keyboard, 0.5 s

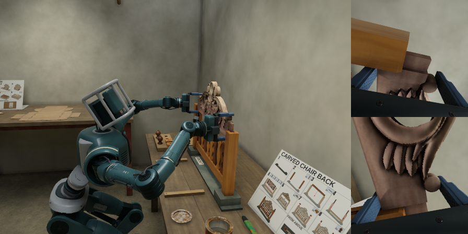R 254 353 1137, 94 0 35, 0 -100 0, 98. L 167 352 1608, 100 0 1, 0 -100 0, 99. Base. Camera 1419, 1 27 96, 100 -2 0

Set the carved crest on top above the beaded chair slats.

R> f45 x10 L> f45 x10
